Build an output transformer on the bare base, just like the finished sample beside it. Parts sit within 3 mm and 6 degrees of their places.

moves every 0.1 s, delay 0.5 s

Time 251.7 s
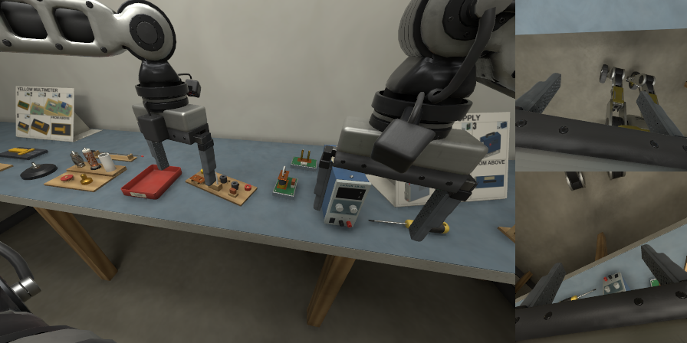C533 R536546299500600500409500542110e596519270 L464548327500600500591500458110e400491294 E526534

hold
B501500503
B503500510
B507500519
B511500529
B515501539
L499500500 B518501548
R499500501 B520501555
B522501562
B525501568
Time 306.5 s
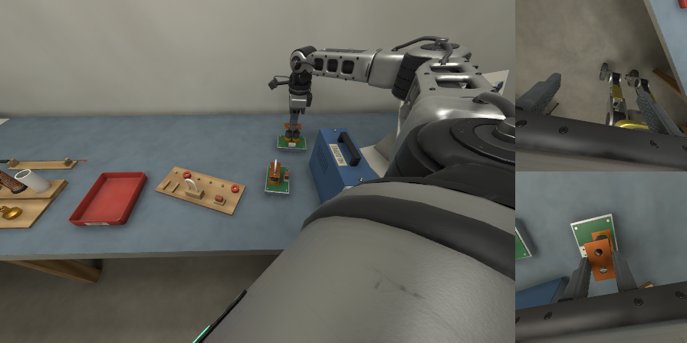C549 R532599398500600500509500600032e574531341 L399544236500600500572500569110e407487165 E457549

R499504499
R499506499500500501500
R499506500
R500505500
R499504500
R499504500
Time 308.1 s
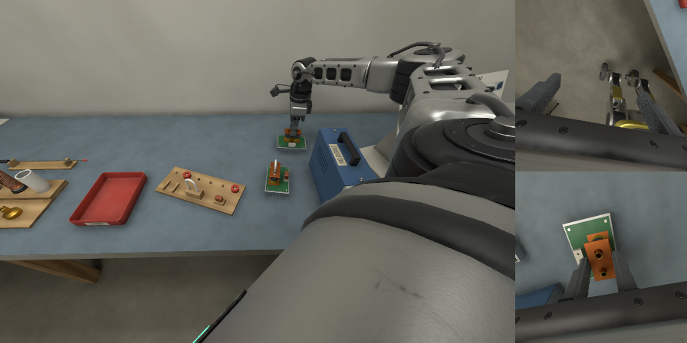C549 R533605399499600500509500600032e574533342 L399544236500600500572500569110e407486165 E457549

hold
R500500500500500500514
R500500500500500500508
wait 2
R500497500
R500489500
R496480497
R488474490500501499503
R479476482500502499497
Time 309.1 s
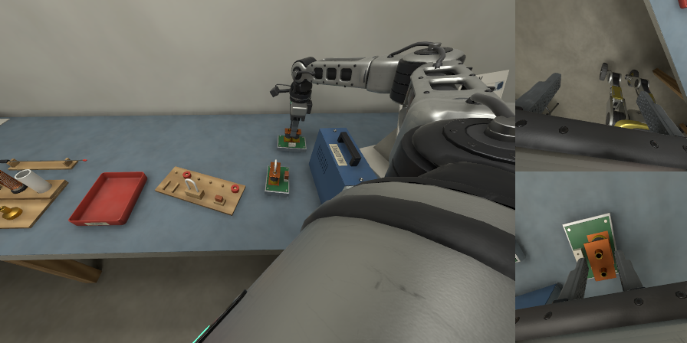C549 R533605399499600500509500600040e574533341 L399544236500600500572500569110e407487165 E457549

R468485474500502500500
R460493468499503500500
R457497466499504500500
R456498467500504500496
R456498466500503500500
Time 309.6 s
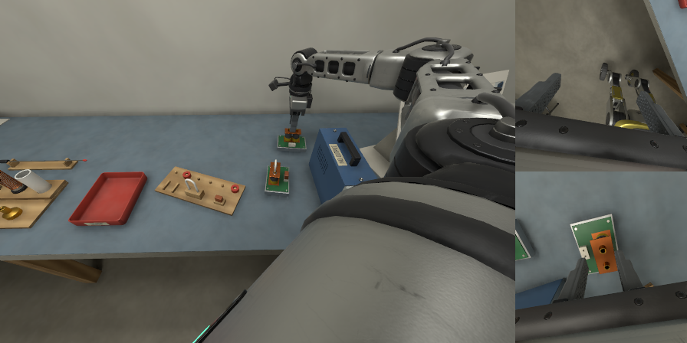C549 R530598397499600500509500600041e575531341 L399544236500600500572500569110e407487165 E457549

R456498466499503500500e479499510
R457497467499503500500e474498511
R457496468500504500496
R457498468500504500500
R457499467500503500500
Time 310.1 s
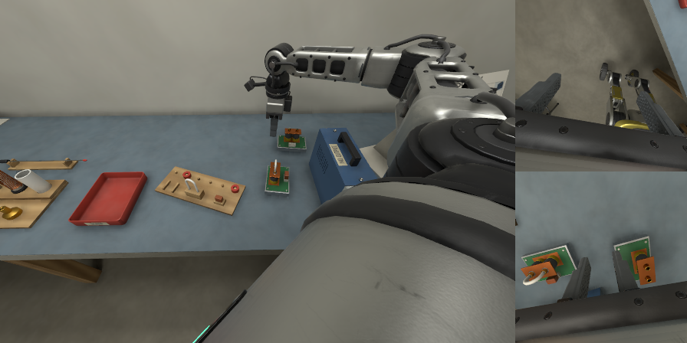C549 R510593380499600501515500599033e572531343 L399544236500600500572500569110e407486165 E457549

R457499467500503500500
R456497467500503500496
R455495467499504500500
R456495467499504500500
R461498469500503500500e459498498
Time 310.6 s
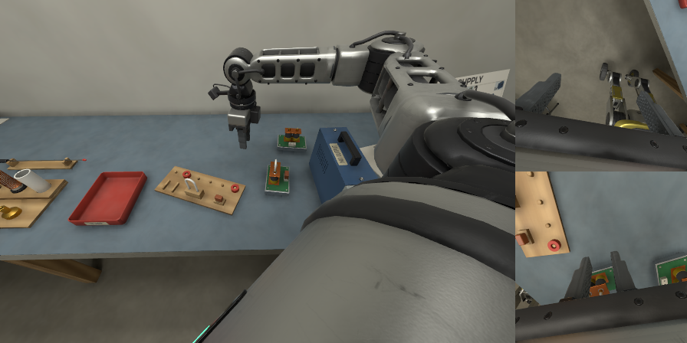C549 R487591362500600500522500598029e558531348 L399544236500600500572500569110e407486165 E457549

R467501474500503501500e466498497 Le499499500
R475504480500502501500
R482508486500501500503
R488509491
R493510494
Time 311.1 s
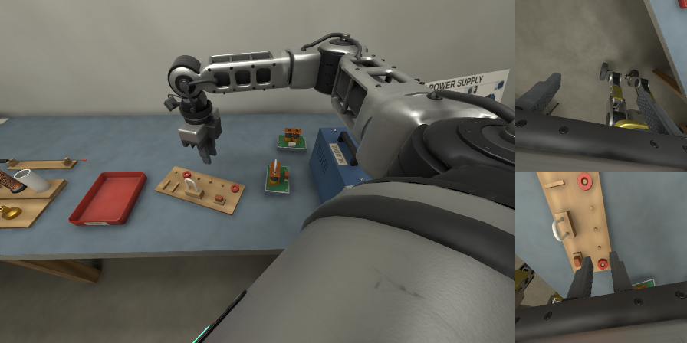C549 R464589344501600500528500596025e535532350 L399544236500600500572500569110e407486165 E457549

R497506497
R499502499500500500503
R500500500500500500494
hold
hold
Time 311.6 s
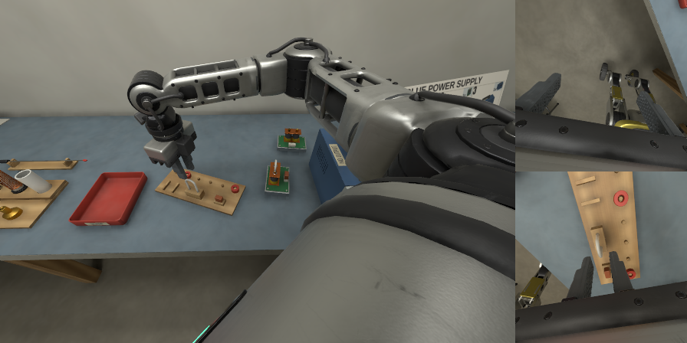C549 R451593334501600500531500595025e522533348 L399544236500600500572500569110e407487165 E457549

hold
R503506501
R504512502
R503516501
R500516500
R500514500
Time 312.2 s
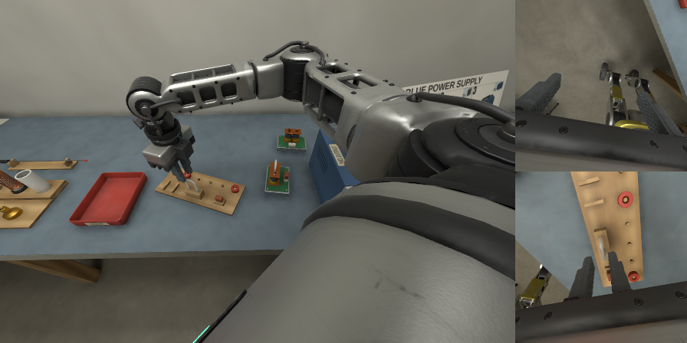C549 R450594334500600500531500595022e521534348 L399544236500600500572500569110e407487165 E457549

R500511500
hold
R500502500
hold
R501500500500500500478
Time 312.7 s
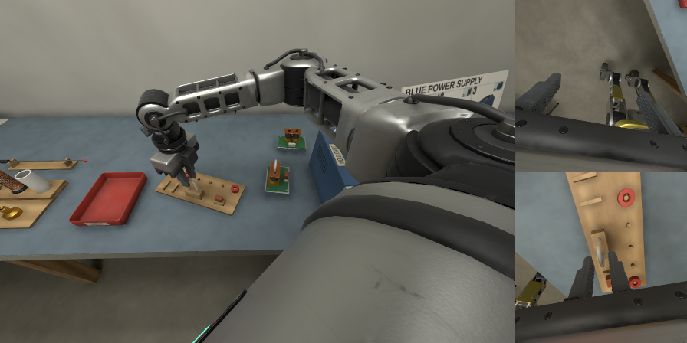C549 R451601334501600500531500595022e521537348 L399544236500600500572500569110e407487165 E457549

hold
hold
hold
hold
hold
R500490501
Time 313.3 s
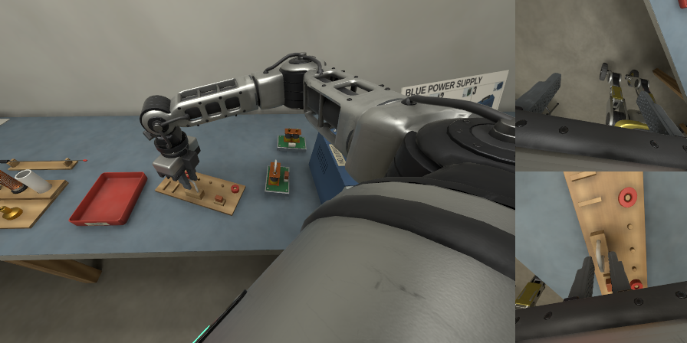C549 R452603334500600500531500595017e522538348 L399544236500600500572500569110e407487165 E457549

R501478502
R506468505
R514466510500499500500
R526475520500498500500
R537487528500497500500
R544495533499497500500
R545497535500497500500
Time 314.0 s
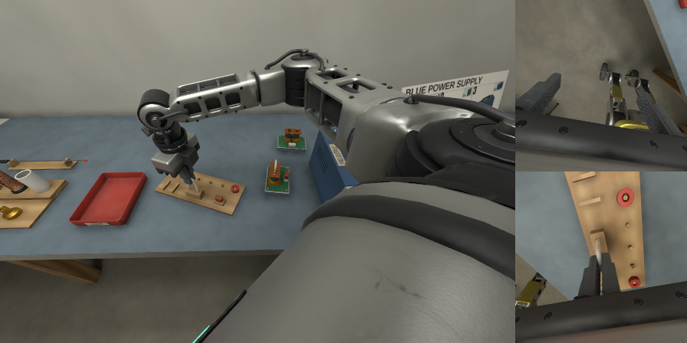C549 R452599334500600500531500595005e522536348 L399544236500600500572500569110e407487165 E457549

R544497535500496499500
R543496534500496499500
R543495533500497500500
R544496533500497500500
R544495534500497500500
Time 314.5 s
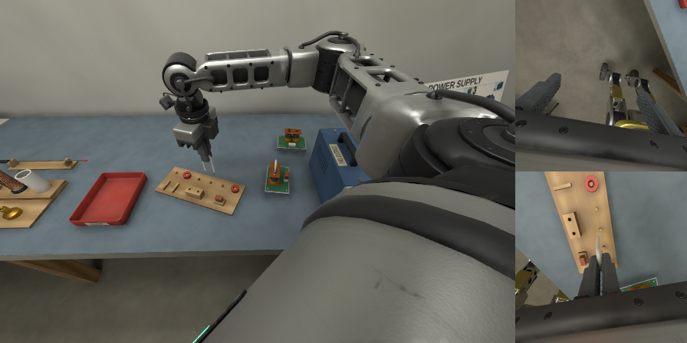C549 R467588346500600500527500596005e539531350 L399544236500600500572500569110e407487165 E457549

R543495534500496499500
R542495534501496499500
R541495535501497500500
R541494534500497500500
R541495533500496500500
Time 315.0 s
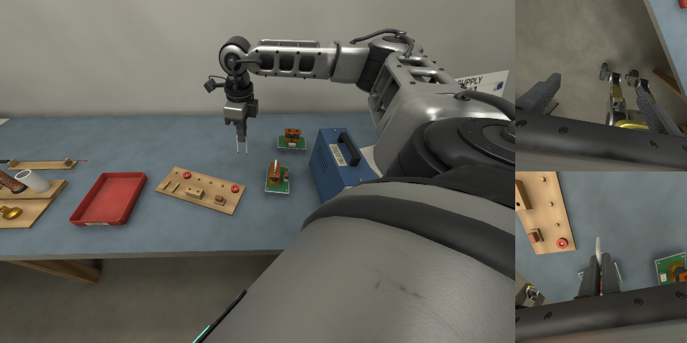C549 R490585364500600500521500598005e560530347 L399544236500600500572500569110e407487165 E457549

R539496530501496500500e511496495
R536498527501497500500e508496496
R530501522501498499500
R523505517500498499500
R515508512
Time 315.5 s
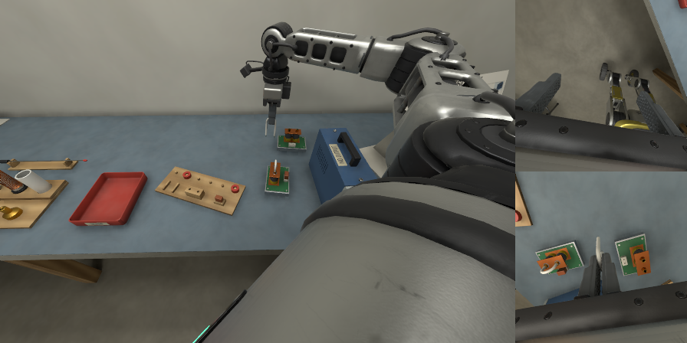C549 R513583383500600500515500599005e572529343 L399544236500600500572500569110e407487165 E457549

R509510508
R504507503
hold
R500500500
hold
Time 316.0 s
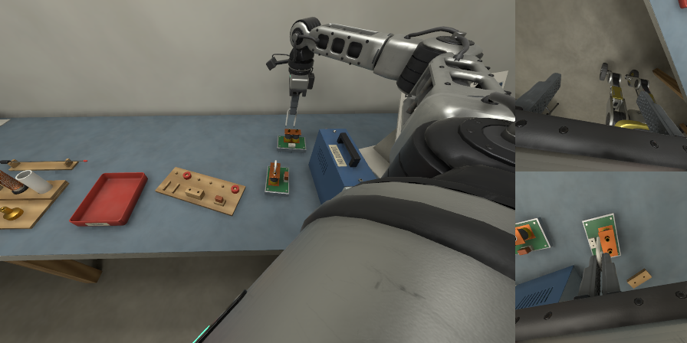C549 R530583396500600500509500600005e576529341 L399545236500600500572500569110e407487165 E457549

hold
R501502501501500500500
R503504501502500501500
R503507501
R502508501501501500500
R500509500
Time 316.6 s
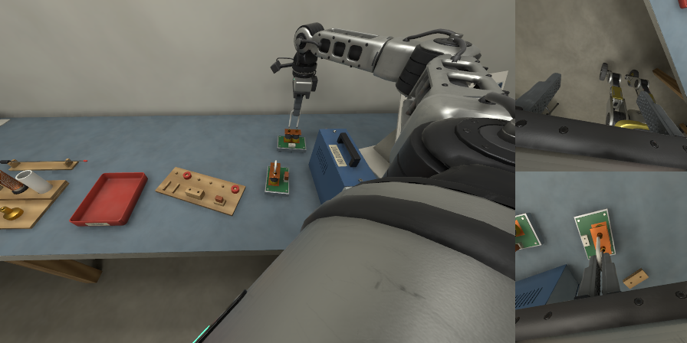C549 R533586398500600500509500600005e576529341 L399545236500600500572500569110e407487165 E457549

R499510499
R500514499
R500518500
R500520500
R500519500
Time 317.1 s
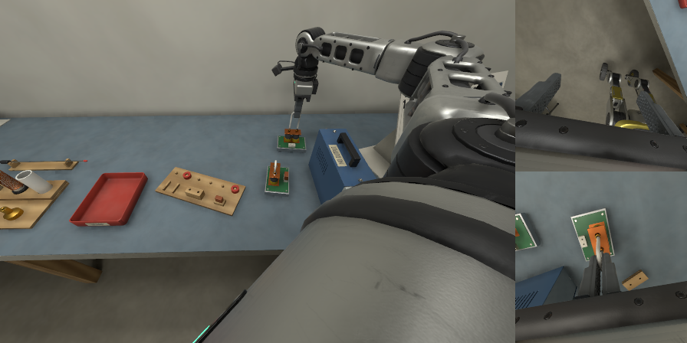C549 R533588399500600502509498600005e577530340 L399545236500600500572500569110e407487165 E457549

R500515500
R500509500
R500504500
hold
hold
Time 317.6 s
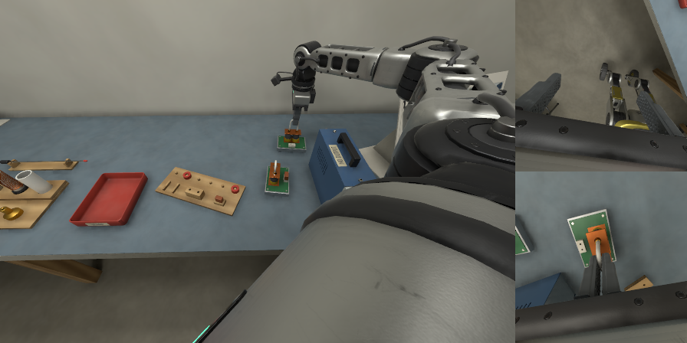C549 R533597399500600502510498600005e576531340 L399545236500600500572500569110e407487165 E457549

R500501501
hold
hold
hold
R500500500
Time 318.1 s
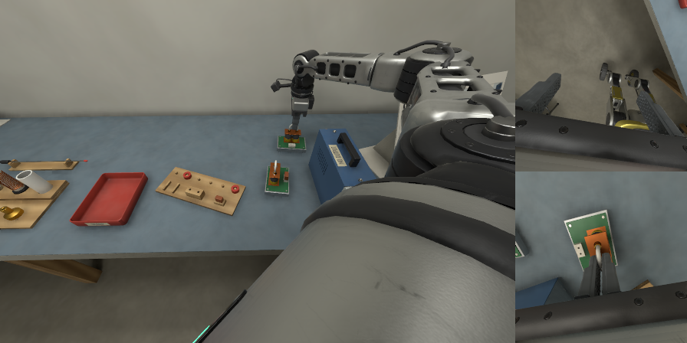C549 R533600399500600503510497599005e576532341 L399545236500600500572500569110e407487165 E457549

hold
hold
hold
R500500500500500500514
R500500500500500500508
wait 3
R500495500
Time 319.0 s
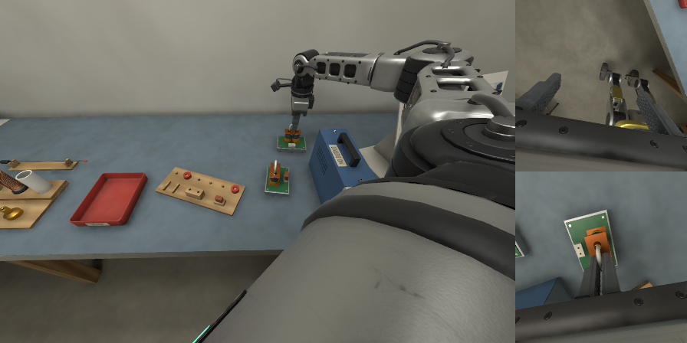C549 R533600399500600502510498600005e576532341 L399545236500600500572500569110e407487165 E457549

R500486499
R497479494500497500504
R493478486500494500500
R487485477500489500500
R481494469500485500500
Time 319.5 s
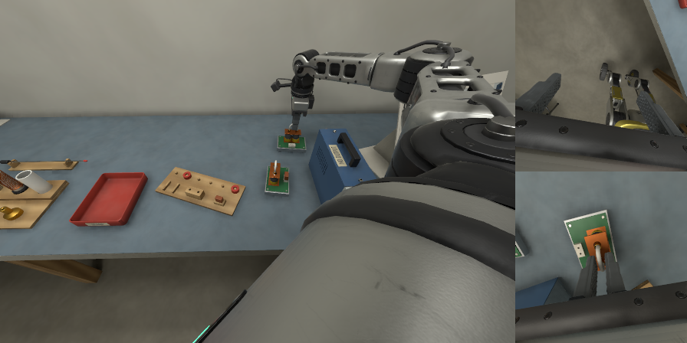C549 R533600399500600502510498600013e576532341 L399545236500600500572500569110e407487165 E457549

R478500463499482500500
R477501461499482500505
R477501462500482500500
R477501462500482500500
R476500462499482500500
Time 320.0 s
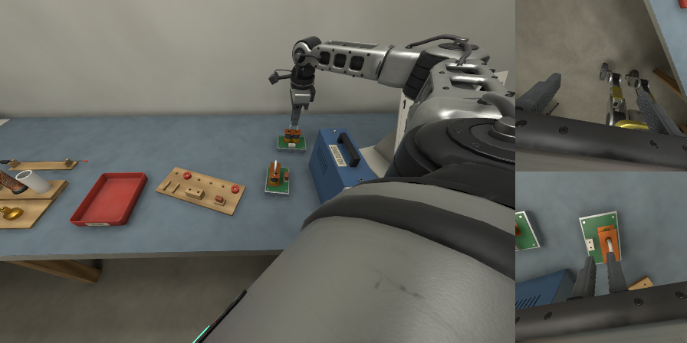C549 R530592393500600503501497600017e579530339 L399545236500600500572500569110e407487165 E457549

R476499463499482500505
R474499465499482500500
R473499467499482500500
R471500469499482500500
R470501470500482500505e478501513
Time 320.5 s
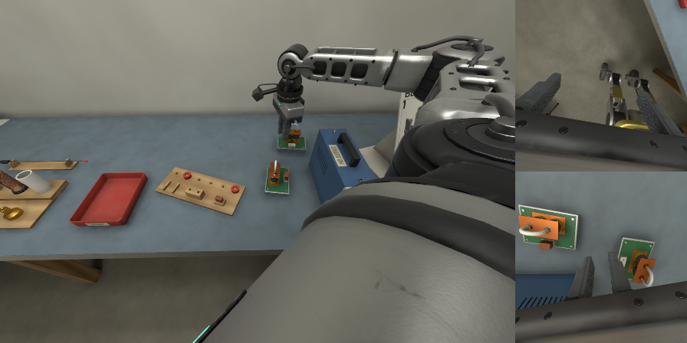C549 R518592373499600503468497595022e582530337 L399545236500600500572500569110e407487165 E457549

R468500471500482500500
R466499473500482500500
R465499473499482500500
R465500474499482500504
R467502475500482501500
